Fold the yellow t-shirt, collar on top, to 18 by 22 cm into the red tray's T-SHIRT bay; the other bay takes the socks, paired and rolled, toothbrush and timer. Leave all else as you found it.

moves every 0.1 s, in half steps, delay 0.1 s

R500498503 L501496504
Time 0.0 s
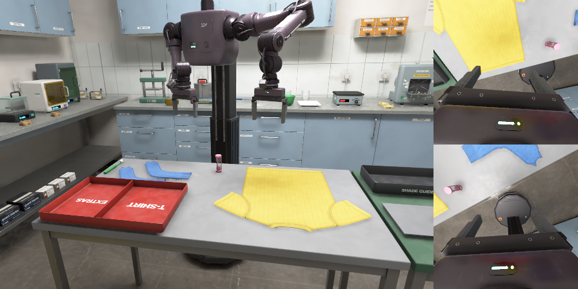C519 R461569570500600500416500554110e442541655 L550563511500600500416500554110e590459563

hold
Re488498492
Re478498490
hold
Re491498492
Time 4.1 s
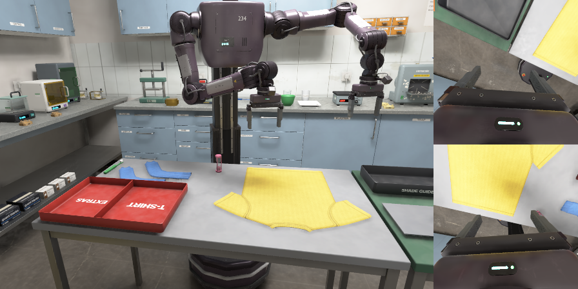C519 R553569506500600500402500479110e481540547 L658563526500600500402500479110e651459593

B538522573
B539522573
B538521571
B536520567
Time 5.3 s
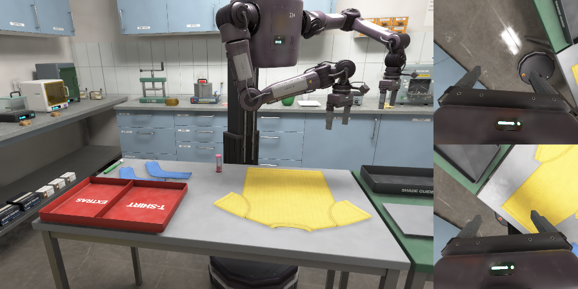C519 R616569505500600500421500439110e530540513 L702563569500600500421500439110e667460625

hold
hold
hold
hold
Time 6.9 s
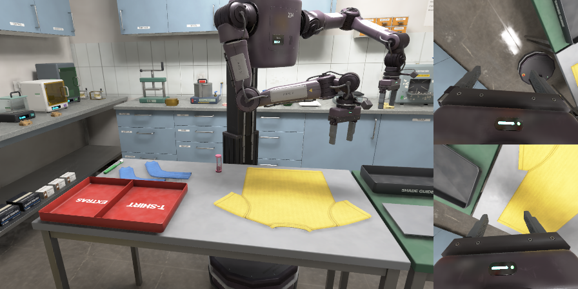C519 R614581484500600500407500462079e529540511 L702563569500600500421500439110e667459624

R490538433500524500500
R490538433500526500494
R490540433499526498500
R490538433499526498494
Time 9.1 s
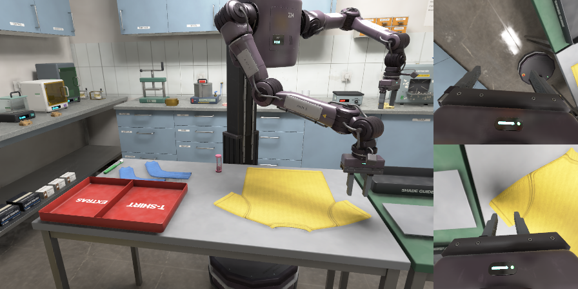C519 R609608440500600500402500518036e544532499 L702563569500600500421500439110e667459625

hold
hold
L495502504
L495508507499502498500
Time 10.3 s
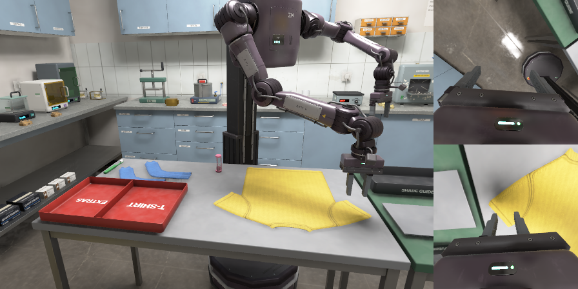C519 R609608440500600500402500518036e544532499 L696582571505600494413502452110e661477633

L449562493496516493500e464576520
L442564484496518493500e459584517
L434562475496518493500e455586509
L427560467498518494500e449588502
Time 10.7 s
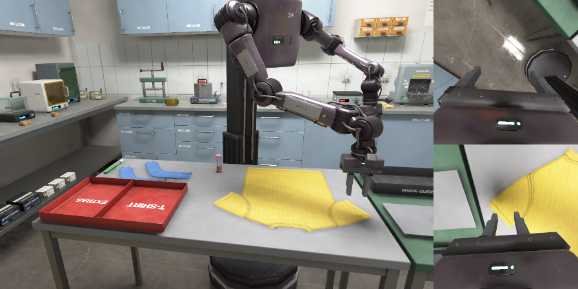C519 R609608440500600500402500518036e544533499 L684597568510599491407506464110e652494637

L422556458499518496500e442590494
L415550449499518496500e439588487
L408540442499520496500e436584481
L404530437500520497500e435580474
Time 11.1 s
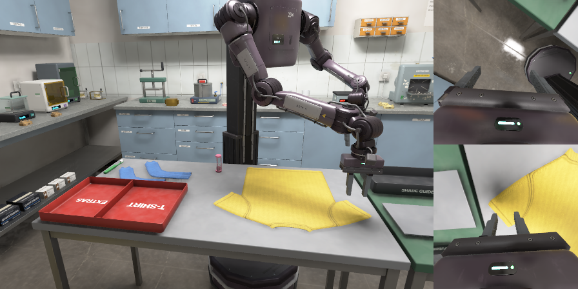C519 R609607440500600500402500518036e544532499 L665608557511599488403508478110e639513635

L403522433502520499500e433574465
L402512431503520500500e432568458
L402504431503518500500e433562455
L406496433504518502500e433554452
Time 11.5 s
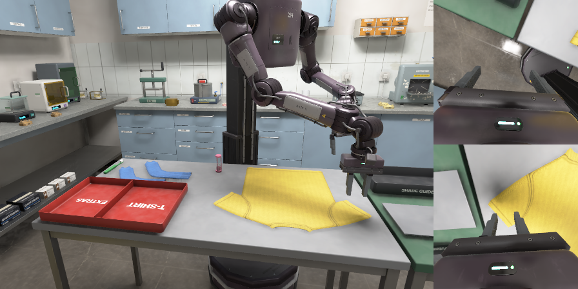C519 R609608439500600500402500518036e544532499 L644612541509599489401509493110e624528627

L409486436505518503500e435546448
L412480443505516503500e439538450
L416478451507514505500e441532453
L425476459508514503500e446526452
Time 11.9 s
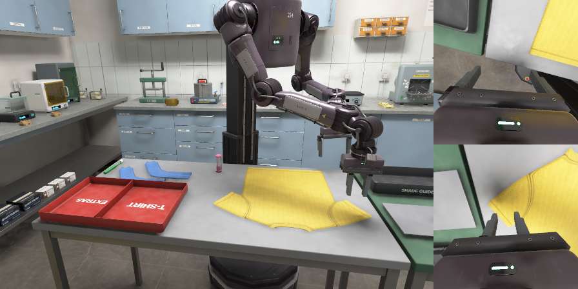C519 R609607439500600500402500518036e544532499 L625608528505600493400506506110e610537616

L432474463508512503500e451520455
L441474468507510505500e455514460
L451474473505510503500
L459478480505508503500
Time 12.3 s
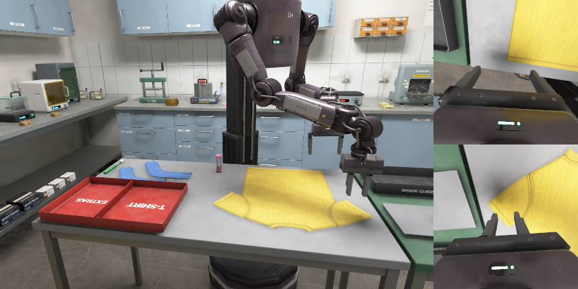C519 R609608439500600500402500518036e544532499 L612602521502600498401502515110e601540608

L470482486503506503500
L477486491503504503500
L486492496
L494496500500502500500
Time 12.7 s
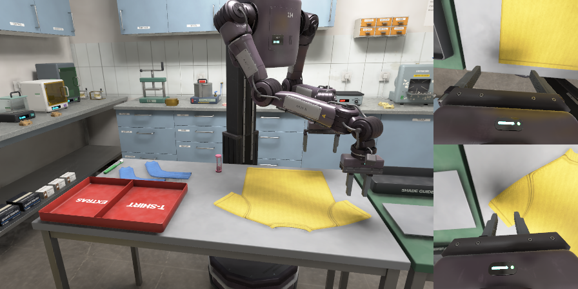C519 R609608439500600500402500518036e544532499 L607599518500600500402500518110e596541604

hold
hold
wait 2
L497500503
hold
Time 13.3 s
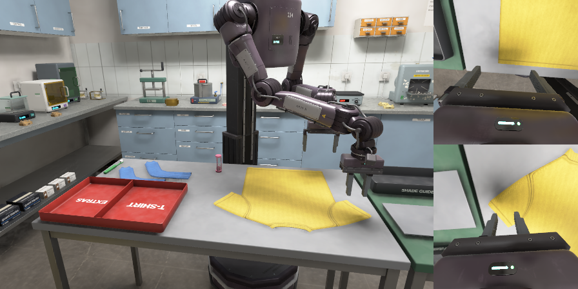C519 R609608439500600500402500518036e544532499 L607599518500600500402500519110e596541604

hold
L500498503
hold
hold
R500502503 L497506503500500500485
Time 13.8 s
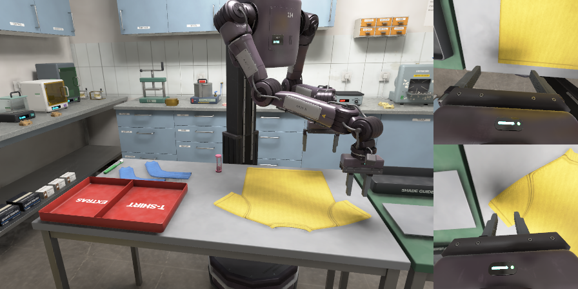C519 R609608439500600500402500518036e544532499 L607599518500600500402500519110e596541605

R501506502 L497512503500500500470
R503508500 L497518503
R504508502 L498522504500498500460
R503510503 L498524504500498500460
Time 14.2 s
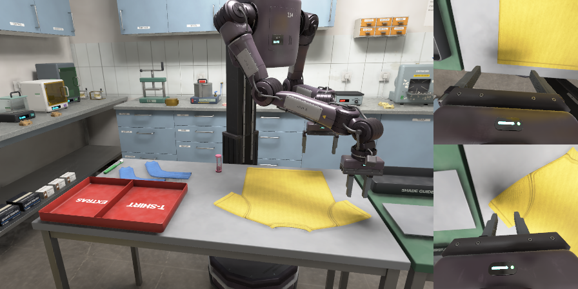C519 R610609439500600500402500518036e546531499 L606602519500600500402500519099e600541605

R503514503 L497526505500500500460
R503516500 L498528504500500500474
R503514500 L497528503500500500473
R501514502 L498526504
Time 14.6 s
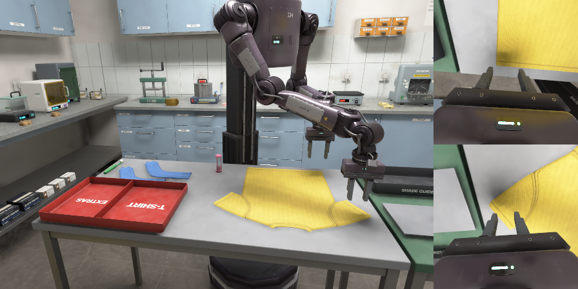C519 R611613440500600500402500518036e548530497 L606609519500600501402500518044e605541605

R501514502 L497524503
R500514503 L497524503
R500514503 L497524503
R500516500 L500524503
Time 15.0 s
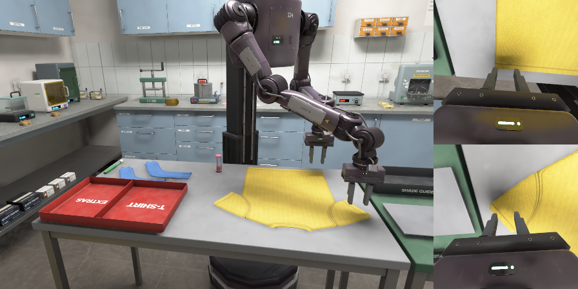C519 R611616440500600500402500518036e549529497 L606614520500600501402500518036e608541605

R500516500 L498524501
R498518501 L498524501
R498516501 L498522501
R497514503 L500520503
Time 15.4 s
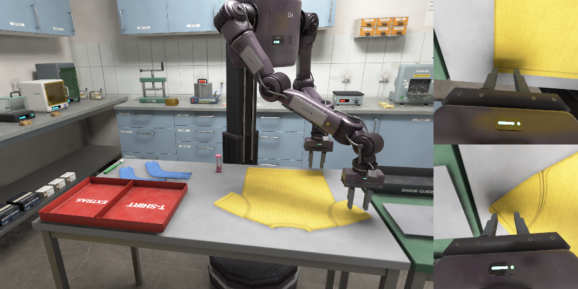C519 R612621439500600500402500518036e552526494 L606620520500600501402500518036e612540604

R497510503 L498516501
R497508503 L498510501
R497504503 L498506501
R498500501
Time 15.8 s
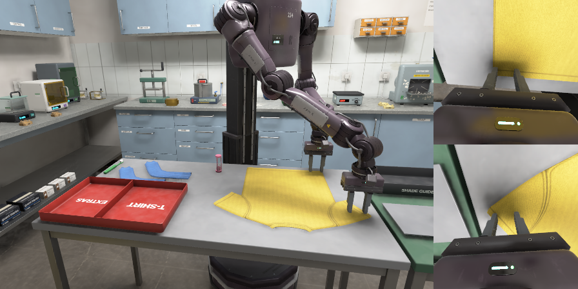C519 R612624440500600500402500518036e553525492 L606623520500600500402500518036e613540603

hold
hold
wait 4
R497496503
L497500500
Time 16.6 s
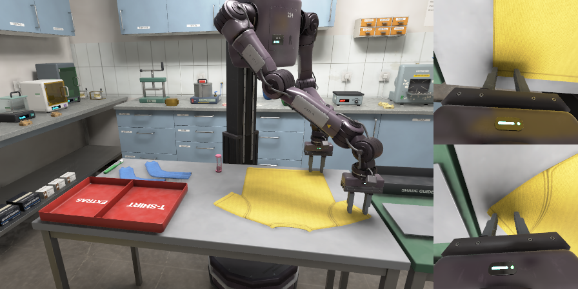C519 R612624440500600500402500518036e553524492 L606624520500600500402500518036e613540603

hold
hold
R496500501 L498502501
R496502501 L498504501
R496504501500502500500 L500506500
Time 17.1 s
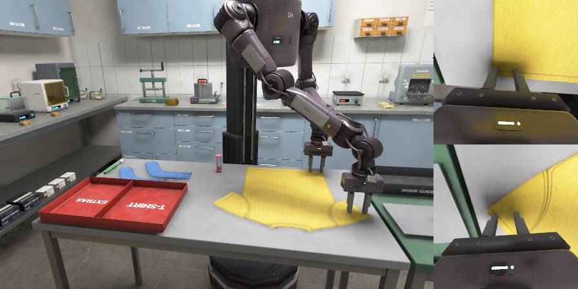C519 R612624440500600500402500518036e553524492 L606624520500600500402500518036e614540603

R497506503 L500508500
R497506503 L498508501498500501500
R495508504 L498510501
hold
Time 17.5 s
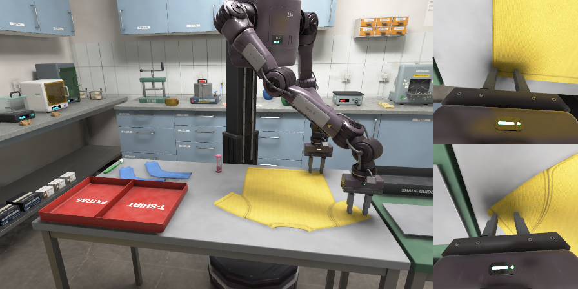C519 R612625439500600500402500519036e554522490 L606625520500600500402500518036e614540603

hold
hold
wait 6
R494506502 L498506501
R494502502500500500492 L498504501499500498493
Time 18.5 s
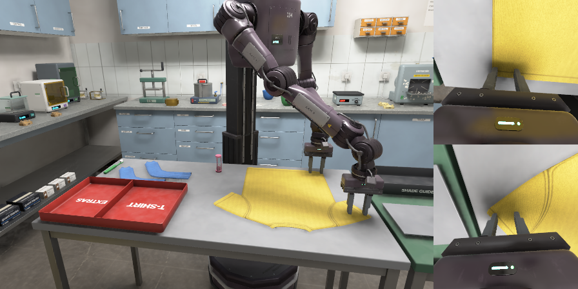C519 R612625439500600500402500519036e555522490 L606625520500600500402500518036e614540602

R493502504 L496504501
R491502505500500500490 L494504502500500500490
R488502505 L493504504
R487502506500500500490 L493504504500500500492
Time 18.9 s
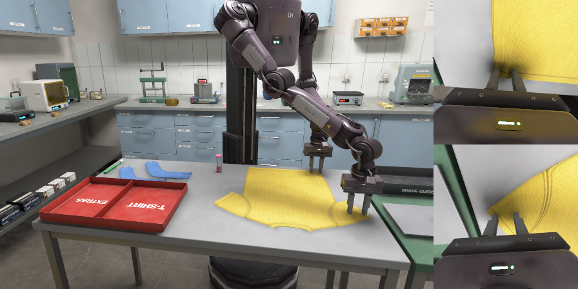C519 R612625439501600500402501519026e553524492 L606625520500600500402500518026e614540603

R487502506 L490504503
R488504505501498502497 L493504504500500500497
R490504503 L493504504
R490502503500500500496 L493504504500500500494
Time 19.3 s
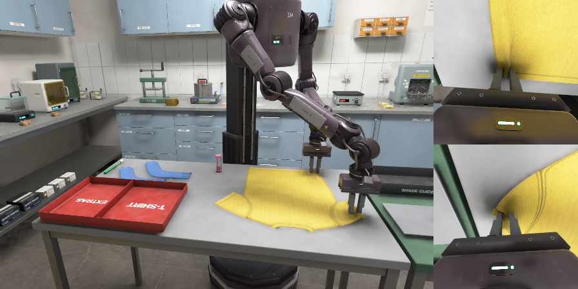C519 R610625440500600500402500518014e552526493 L605625520500600500402500518015e614540603

R488502505 L490504503
R488504505500500500495 L491504505500500500495
R488504505501500502495 L491504505
R488502505 L493504504
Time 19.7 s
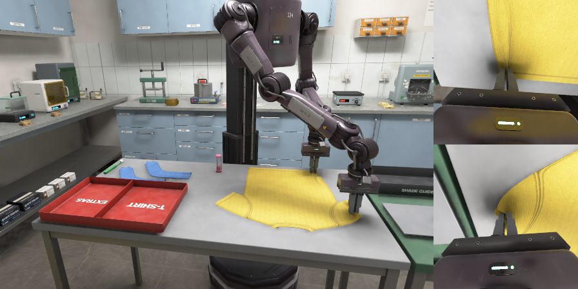C519 R609625440501600500402501519004e550527494 L603625520500600500402500518004e614540603

L493504504
R493502504
hold
hold
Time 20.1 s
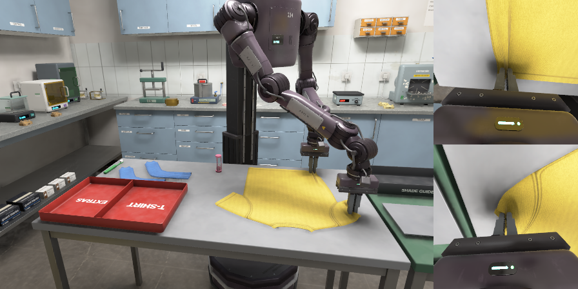C519 R608625440500600500402500519004e549528495 L602625520500600499402500518004e614540603

hold
hold
Re487504490
Re479506484
R494502502500500500500e483502480
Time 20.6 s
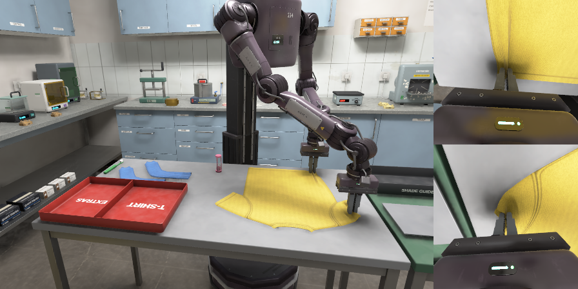C519 R608625440500600500402500519004e548529494 L602625520500600499402500518004e614540603

Re487496479
Re490492477
R495498504 L500502503
R495490504 L500496503
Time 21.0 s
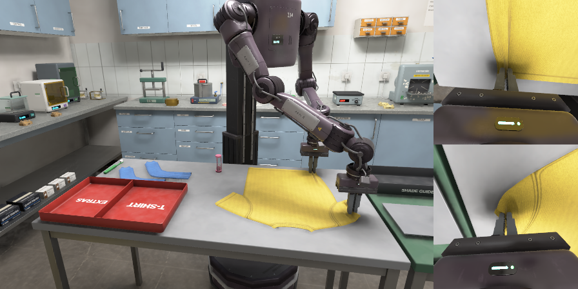C519 R608624440500600500402500519004e544529490 L602625520500600500402500518004e614540603

R495482504e490504498 L497492503
R494476502 L497492503
R493474501 L497492503
R491474502 L497490503
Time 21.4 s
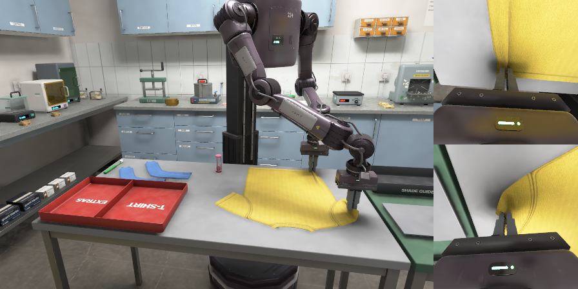C519 R607620440500600500402500519004e540531491 L602623520500600500402500518004e613540604

R488474505 L496488501
R484472506499500498500 L496490501500500497500
R480472504 L494490502499500496500
R477474507500500497500 L494488502498500491500
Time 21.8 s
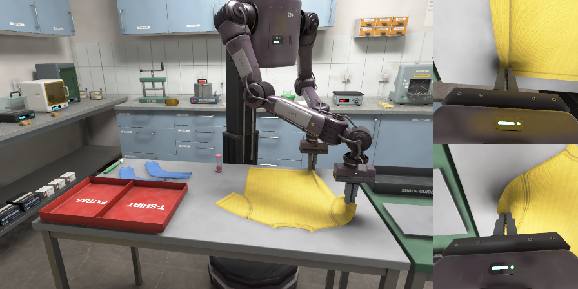C519 R604614441501600500402501519004e535535495 L601621521501600499402501518004e614540605

R474474506500500494500 L493488501498500488500
R470474508499500493500 L493490501498500488500
R465474509499500493500 L491490502497500487500
R460478508498500491500 L488490505497500484500
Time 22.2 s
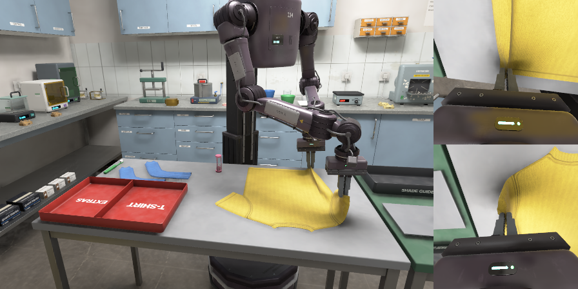C519 R598608442506600499402506519004e528539502 L600618521511599498402511518004e621539604

R457480508497500490500 L487492503497500481500
R454482511497500490500 L487492503496500480500
R452486512498500488500 L487494503496500477500
R451490510498500488500 L488494505495500475500
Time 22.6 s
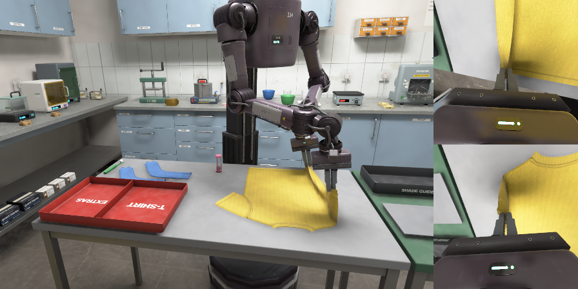C519 R588604444514599497403515518004e521542513 L597617521526596495405527517004e631537595

R449494512498500488500 L485496505495500475500
R449498512498500488500 L485498505498500476500
R449502512497500487500 L485498505498500476500
R451506510497500487500e490500535 L488500505496500477500
